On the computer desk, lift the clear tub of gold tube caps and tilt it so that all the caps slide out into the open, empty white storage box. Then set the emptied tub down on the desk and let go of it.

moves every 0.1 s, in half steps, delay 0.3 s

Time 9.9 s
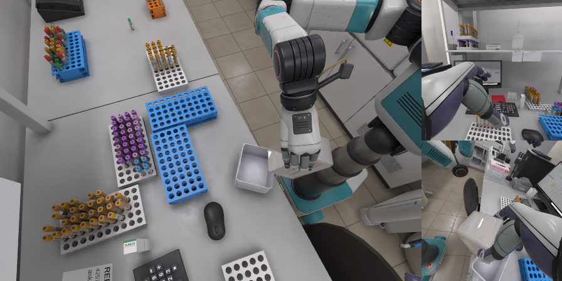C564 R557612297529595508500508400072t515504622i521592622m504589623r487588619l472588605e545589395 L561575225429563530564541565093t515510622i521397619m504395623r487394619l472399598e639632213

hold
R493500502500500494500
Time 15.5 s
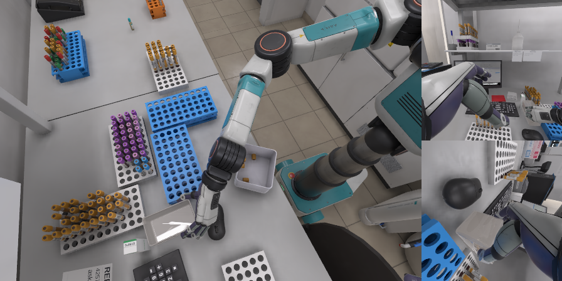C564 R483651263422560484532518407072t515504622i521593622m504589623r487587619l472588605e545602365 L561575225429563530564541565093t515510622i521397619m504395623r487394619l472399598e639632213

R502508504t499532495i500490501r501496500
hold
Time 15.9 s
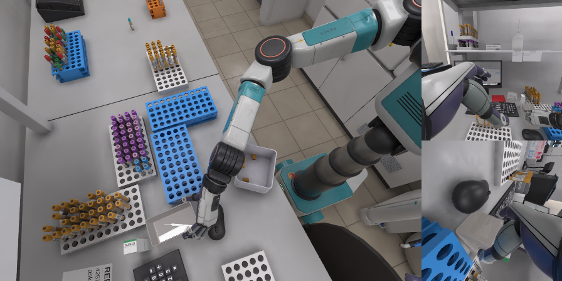C564 R483656262422560484533517407072t515504622i520593622m504589623r487587619l472588605e546605363 L561575225428563530564541565093t515510622i521397619m504395623r487394619l472399598e639632213

Rt500523497i500493501m501491499r500496500
Rt500508500i500498501m500497500r500499500
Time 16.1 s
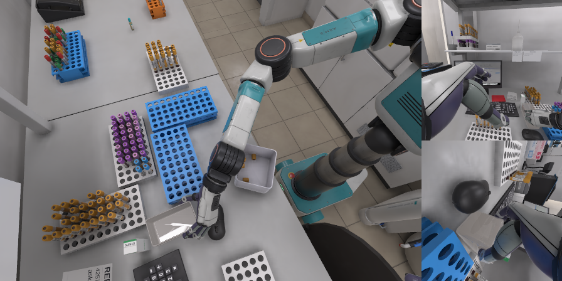C564 R483656263422560484533517407071t514505622i520592622m504590623r488588619l472588605e546606364 L561575225428563530564541565093t515510622i521397619m504395623r487394619l472399598e639632213

Rt500499500i500501500m500501500r500501500
Rl500501500
Rt499500500m500501500r500501500
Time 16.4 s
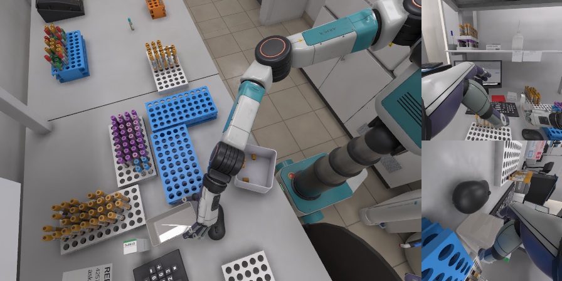C564 R483656263422560484533517407071t515505622i520592622m504590623r487588619l472588605e546606364 L561575225429563530564541565093t515510622i521397619m504395623r487394619l472399598e639632213

Rt499500500i500499500m500501500r500502500l500502499
Rt500498500i500502500m500503500r500504500l500503499
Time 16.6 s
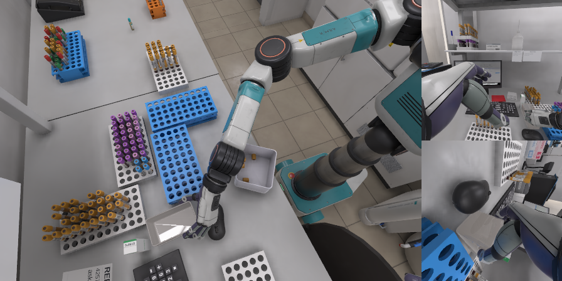C564 R484656263422560484533517407075t515503622i520595622m503591623r487589619l472588604e546606364 L561575225429563530564541565093t515510622i521397619m504395623r487394619l472399598e639632213

Rt501495500i501505499m500507500r500507500l500506497
Rt502492499i502508498m500509500r500509500l500508497
Rt502488499i502509497m500511500r500508500l500508496
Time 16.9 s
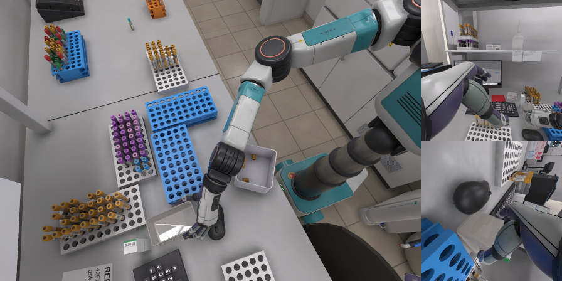C564 R484656263422560484533517407077t514501622i520595621m503591623r487590619l472590604e546606364 L561575225429563530564541565093t515510622i521397619m504395623r487394619l472399598e639632213

Ri501506498r500510500l500507496
Rt500496500i500502499
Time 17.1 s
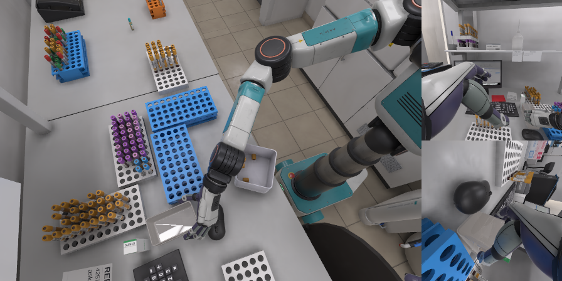C564 R484656263422560484533518407083t514498622i520598621m503595623r487594619l472593603e546606364 L561575225429563530564541565093t515510622i521397619m504395623r487394619l472399598e639632213

R502496501m501502500r500504500
R506488502
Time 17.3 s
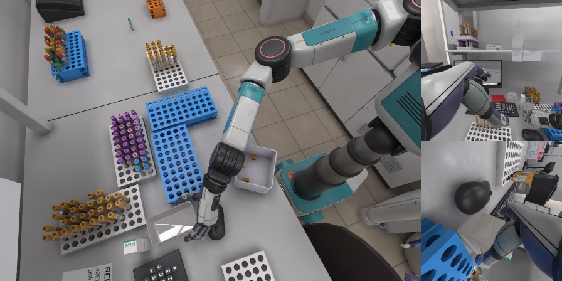C564 R484657263422560484533518407093t515491622i521604619m503602623r487600619l472598600e546606364 L561575225429563530564541565093t515510622i521397619m504395623r487394619l472399598e639632213

R512476505t500501500i500499500
R523456510
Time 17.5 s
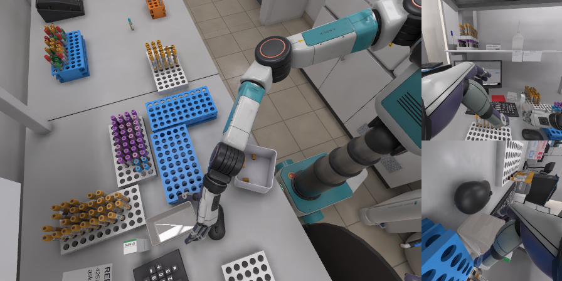C564 R484657263422560484533518407093t515489622i521605619m503605623r487605619l472601599e546606364 L561575225429563530564541565093t515510622i521397619m504395623r487394619l472399598e639632213

R534438513
R538430514
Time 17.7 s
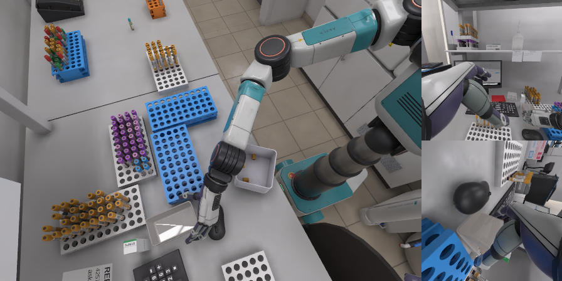C564 R484655263422560484532518407093t515489622i521604619m504605623r487606619l472602598e546606364 L561575225429563530564541565093t515510622i521397619m504395623r487394619l472399598e639632213

R538428514
R536428513
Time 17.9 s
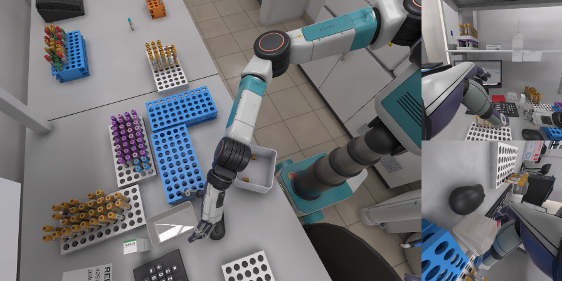C564 R487649264422560484532518407093t515490622i521603619m504605623r487606619l472602598e545604367 L561575225429563530564541565093t515510622i521397619m504395623r487394619l472399598e639632213

R534434513
R525450511e496472517
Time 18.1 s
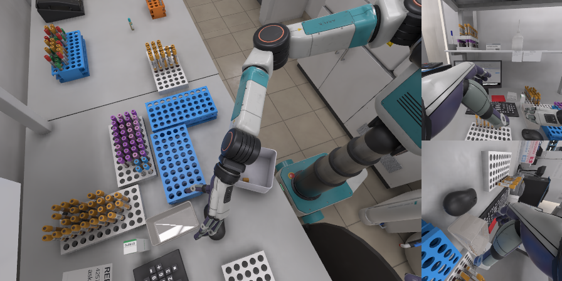C564 R492641266422560484532518407093t515490622i521603619m504605623r487606619l472602598e544602371 L561575225429563530564541565093t515510622i521397619m504395623r487394619l472399598e639632213

R516470506
R506486502
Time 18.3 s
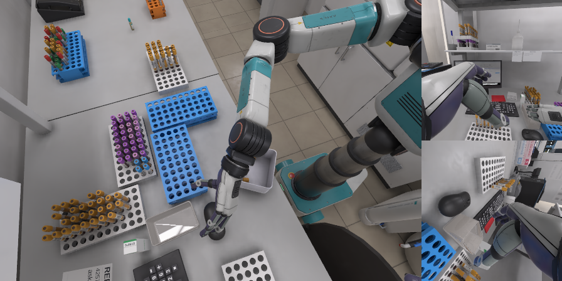C564 R496634267422560484533518407093t515490622i521603619m504605623r487606619l472602598e544598374 L561575225429563530564541565093t515510622i521397619m504395623r487394619l472399598e639632213

hold
hold
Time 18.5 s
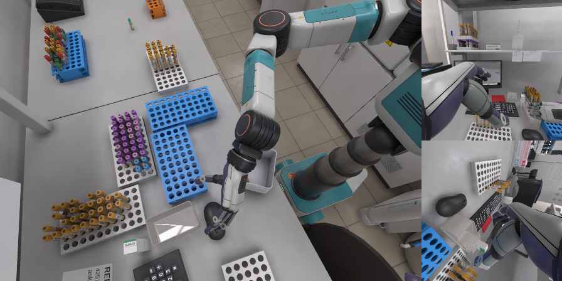C564 R498629268422560484532518407093t515490622i521603619m504605623r487606619l472602598e543595376 L561575225429563530564541565093t515510622i521397619m504395623r487394619l472399598e639632213

hold
hold
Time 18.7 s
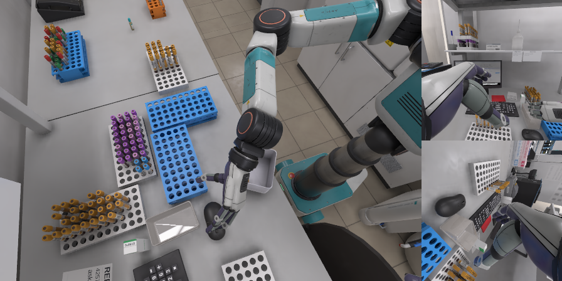C564 R499628268422560484532518407093t515490622i521603619m504605623r487606619l472602598e543594377 L561575225429563530564541565093t515510622i521397619m504395623r487394619l472399598e639632213

hold
R498500499
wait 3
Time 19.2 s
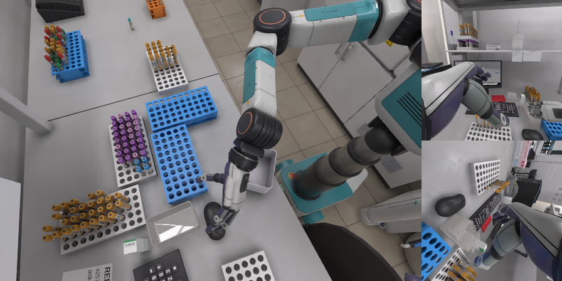C564 R498628268422560484532518407093t515490622i521603619m504605623r487606619l472602598e543594377 L561575225429563530564541565093t515510622i521397619m504395623r487394619l472399598e639632213

R502498501
hold
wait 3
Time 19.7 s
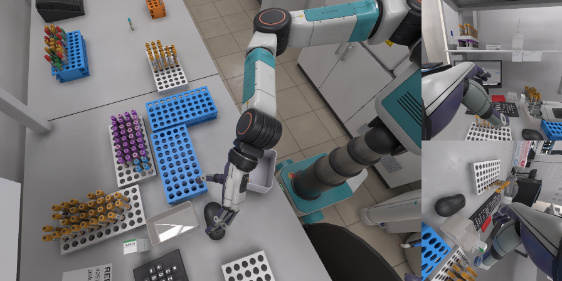C564 R498628268422560484532518407093t515490622i521603619m504605623r487606619l472602598e543594377 L561575225429563530564541565093t515510622i521397619m504395623r487394619l472399598e639632213

hold
hold
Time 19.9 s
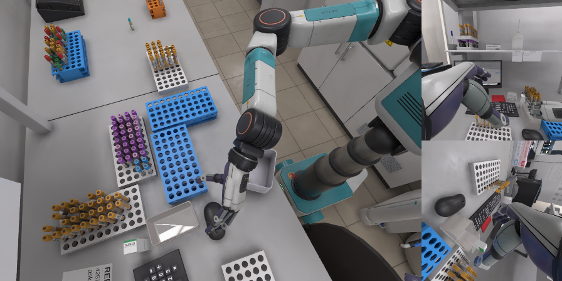C564 R498628268422560484532518407093t515490622i521603619m504605623r487606619l472602598e543594377 L561575225429563530564541565093t515510622i521397619m504395623r487394619l472399598e639632213

hold
hold
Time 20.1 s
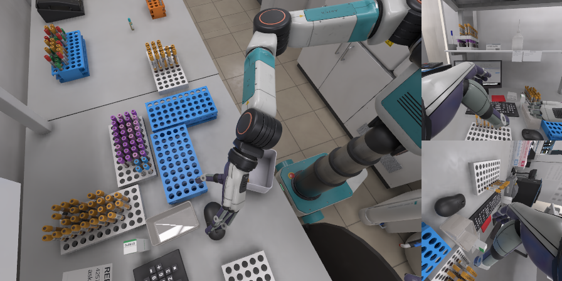C564 R498628268422560484532518407093t515490622i521603619m504605623r487606619l472602598e543594377 L561575225429563530564541565093t515510622i521397619m504395623r487394619l472399598e639632213

hold
hold
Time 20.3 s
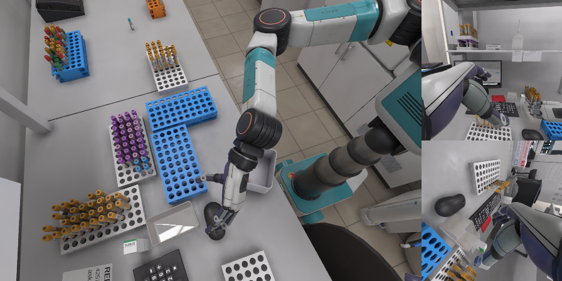C564 R498628268422560484532518407093t515490622i521603619m504605623r487606619l472602598e543594377 L561575225429563530564541565093t515510622i521397619m504395623r487394619l472399598e639632213

hold
hold
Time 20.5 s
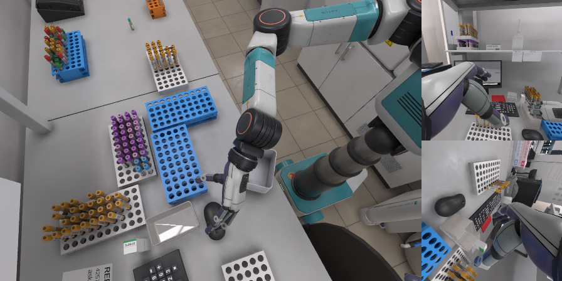C564 R498628268422560484532518407093t515490622i521603619m504605623r487606619l472602598e543594377 L561575225429563530564541565093t515510622i521397619m504395623r487394619l472399598e639632213

hold
hold
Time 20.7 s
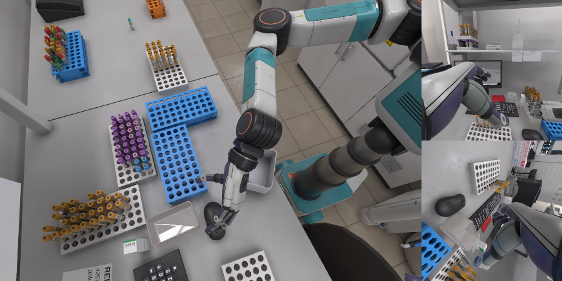C564 R498628268422560484532518407093t515490622i521603619m504605623r487606619l472602598e543594377 L561575225429563530564541565093t515510622i521397619m504395623r487394619l472399598e639632213

done
